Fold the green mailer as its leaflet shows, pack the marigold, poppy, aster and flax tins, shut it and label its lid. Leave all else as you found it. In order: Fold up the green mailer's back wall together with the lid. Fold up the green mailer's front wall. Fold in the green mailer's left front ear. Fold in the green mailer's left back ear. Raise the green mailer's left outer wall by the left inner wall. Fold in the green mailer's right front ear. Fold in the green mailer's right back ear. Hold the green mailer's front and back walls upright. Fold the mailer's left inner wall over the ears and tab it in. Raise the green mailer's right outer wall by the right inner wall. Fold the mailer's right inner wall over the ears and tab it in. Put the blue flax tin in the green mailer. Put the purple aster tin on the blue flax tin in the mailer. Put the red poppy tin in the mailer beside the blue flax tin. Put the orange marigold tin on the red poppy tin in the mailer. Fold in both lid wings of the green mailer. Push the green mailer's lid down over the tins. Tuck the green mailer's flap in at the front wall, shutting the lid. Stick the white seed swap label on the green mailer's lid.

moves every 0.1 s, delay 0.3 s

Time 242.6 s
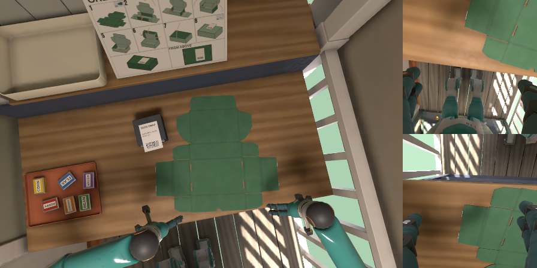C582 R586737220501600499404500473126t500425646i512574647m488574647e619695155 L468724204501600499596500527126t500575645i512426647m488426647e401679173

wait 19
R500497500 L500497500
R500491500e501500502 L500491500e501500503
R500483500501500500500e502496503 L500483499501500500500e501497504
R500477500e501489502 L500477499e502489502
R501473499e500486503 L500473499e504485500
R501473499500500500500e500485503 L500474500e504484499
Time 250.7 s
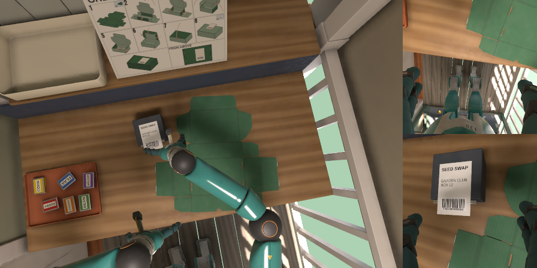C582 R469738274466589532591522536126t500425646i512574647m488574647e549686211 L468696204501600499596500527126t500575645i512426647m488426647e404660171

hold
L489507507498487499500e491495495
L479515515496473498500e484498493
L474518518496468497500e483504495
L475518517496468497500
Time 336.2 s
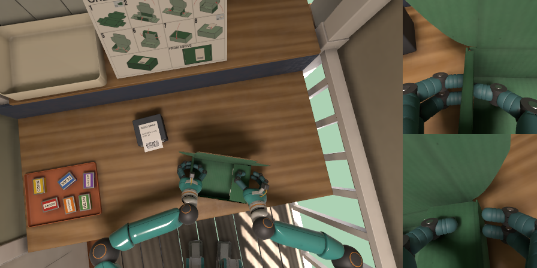C582 R550756248501566575598514486029t500476629i512522630m488522631e621720180 L495765257505565576599508487005t500511629i512489630m488490630e424720183

R501529500483501493500
R502518500488501498500
R502507500
R501501500
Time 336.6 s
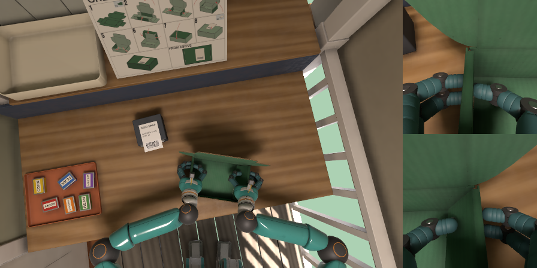C582 R550767247517577562598491485029t500476629i512522630m488522631e611719185 L495765257505565576599508487005t500511629i512489630m488490630e424720183

hold
Ri500496500m500495500
R502501500499499503500t500501500i500495500
R502500500499499506500t500499500m500495500
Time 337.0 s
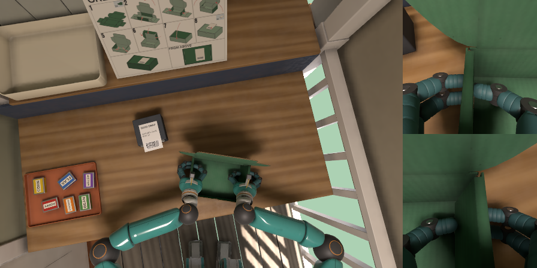C582 R550768247517579558598490485029t500476630i512522630m488522631e610719185 L495765257505565576599508487005t500511629i512489630m488490630e424720183

R503500500499500507500t500500499i500495500m500495500
R502499500500500507500t500501500i500495501m500495500
R501498501500501508500m500495500
R501498501500504509500i500495500m500500499
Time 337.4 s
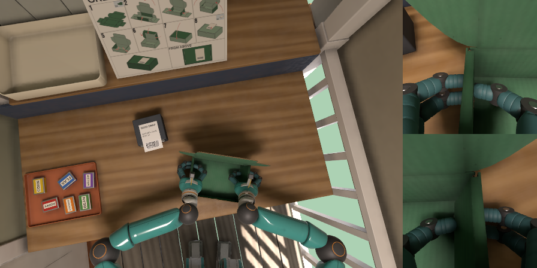C582 R550769247511581557599497486025t500475630i512517630m488516631e613720184 L495765257505565576599508487005t500511629i512489630m488490630e424720183

R501498501499508509500i500494499
R502498501498511510500i500494499
R502499502497513510500t500509497i500497498m500494498
R502499502496513509500t500514494i500495496m500489496
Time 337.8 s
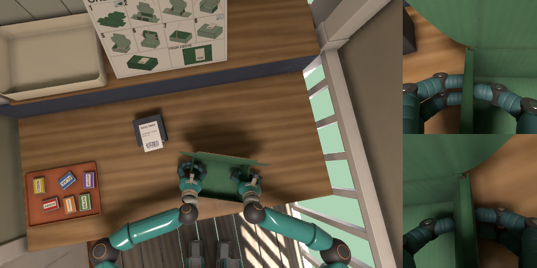C582 R551768247504583556597509480022t500474631i512512631m488515631e616721182 L495765257505565576599508487005t500511629i512489630m488490630e424720183

R502499502497513509500t500518490i500492494m500486493
R503500502498514509500t500518490m500484492
R504500502497515508500t500519490i500492496m500482490
R504501502496514508500i500494497m500481490
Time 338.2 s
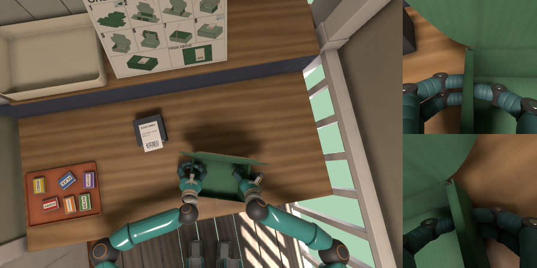C582 R551767248502586551590521461021t500476631i512509630m488517632e615723181 L495765257505565576599508487005t500511629i512489630m488490630e424720183

R503501502497510506500t500516492m500480489
hold
Rt500514493i500498500m500478488
hold
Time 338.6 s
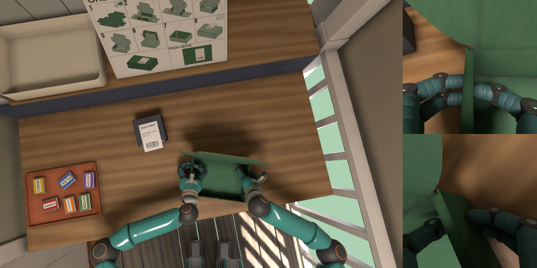C582 R552767248501588547579528446013t500481629i512504627m488517633e614724181 L495765257505565576599508487005t500511629i512489630m488490630e424720183

R502501501500502501500
R502501501500506503500
R502502501500510505500t500514492i500499501m500478486
R503502501499511505500t500513493i500496497m500481488
R503502501499510505500 L499502499500500501500
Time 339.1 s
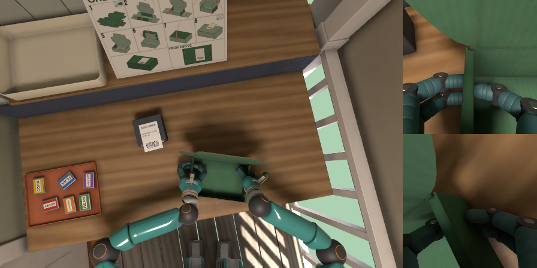C582 R552767248501588547576529442012t500481630i512503628m488517633e614725181 L495764257505565576599508487005t500511629i512489630m488491630e424720183

R503502502499508504500
hold
hold
R503502502503500497500t500511494i500499500m500480489
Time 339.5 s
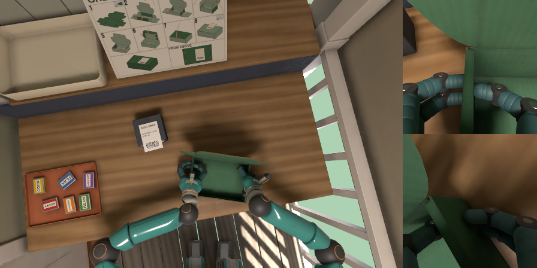C582 R552767248501589546571531437013t500480630i512502627m488519634e614726180 L495764257505564576599508487005t500512629i512489630m488491630e424720183

R502501502506494492500t500509495i500501500m500482489
R501500502506491490500t500508496i500502501m500484491
R500499502506490490500t500507496
R500499501507490489500t500506497i500502501m500488494
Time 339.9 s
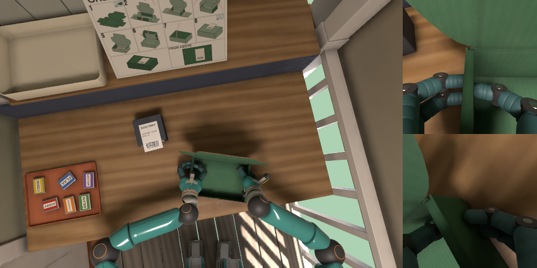C582 R552767248504587550576529443012t500480630i512502627m488517632e614725181 L495765257505565576599508487005t500512629i512489630m488491630e424720183

R499498501507489489500m500490495 L500500500
R498498501506488489500
R498498500506488489500t500506498i500500501m500491496
R498498500507488489500i500499500m500491496
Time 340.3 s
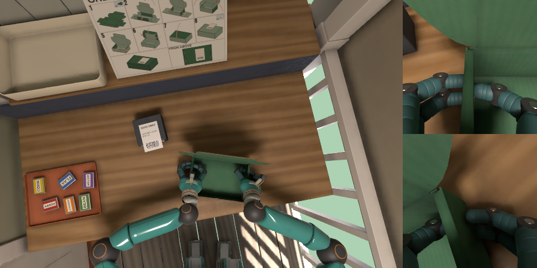C582 R552767249509579560590519461009t500482630i512505628m488511630e615723181 L495765257504565576599509487005t500512629i512489630m488491630e424720183

R498498500507488489500
R498498500506488489500i500498499m500493497
R498499500506488489500
R497501500504490490500i500497498m500495498
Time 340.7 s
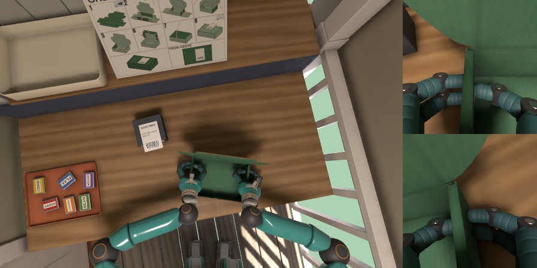C582 R552766249510572569597507478006t500484629i512505629m488508629e616721182 L495765257504565576599509487005t500511629i512489630m488491630e424720183

R497504500501493491500i500496497m500496499
R497507501499497495500i500495497m500497499
R497509500i500494496
R497514499
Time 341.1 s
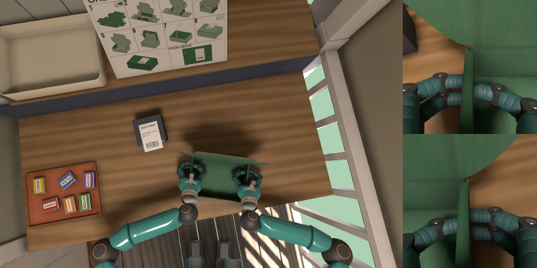C582 R552766249511566574599493492006t500484629i512507630m488506628e617720182 L495765257504565576599509487005t500511629i512489630m488490630e424720182

R498519499t500503499i500495497m500498500e496505499
R498525499t500504498i500496499e496502501
R498530499e494502503
R499530499e494507501
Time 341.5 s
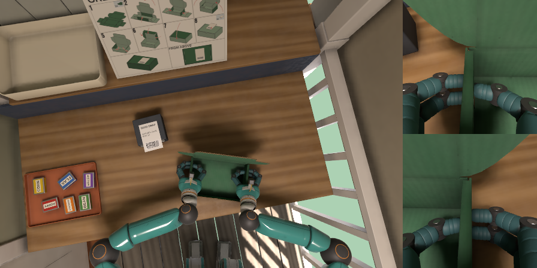C582 R552767250510567574599492493006t500485629i512508629m488507629e616719182 L494765257504565576599509487005t500511629i512489630m488491630e424720182

R500502503500500500500e500501500 L500502503500500501500i500514491
R500501503501500500500e500502499
hold
hold
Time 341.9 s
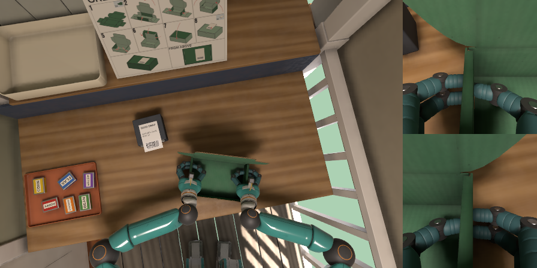C582 R551768249507573568600494495006t500486628i512509631m488508630e617715184 L494765257504565576599509488005t500511629i512489630m488490630e424720182

hold
R499502499505502497500i500496498m500497499 Lt500490494i500512493m500509495
R499502497507502496500t500501499i500498499m500499499 L501501500500500500500t500495498i500506497m500504498
R499502497506501497500t500500499i500501500m500501500 Lt500501500i500500501m500499500
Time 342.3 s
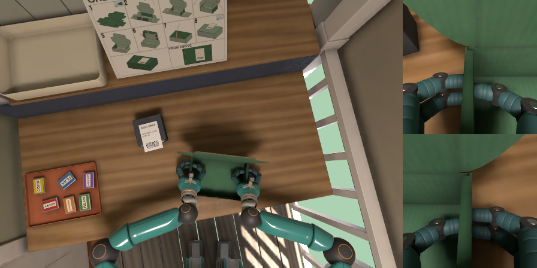C582 R551768250508571570600494495006t500485628i512508631m488507630e616716184 L494765257503565576599509488005t500512629i512489630m488491630e424720182

R500502497t500499500i500502500m500502500 Lt500502500i500498500m500498500
R500502498503502500500t500497500i500503500m500504500 Lt500503500i500497500m500497500
R501501499503503501500t500496500i500504500m500504500 Lt500504500i500496499m500497500
R501500499503503502500t500495501i500507500m500508500 L500500500t500505500i500495500m500494500
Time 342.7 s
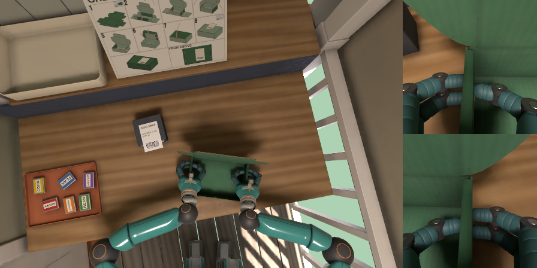C582 R551767250511567574599491494009t500484629i512510631m488509630e616716184 L494765257503565576599509488008t500513630i512487631m488489630e424720182

R501498499502503503500t500498501 Li500496500
R500497499501504504500t500501500 Li500498500
R500497499501504504500t500502500
R500499499501502503500
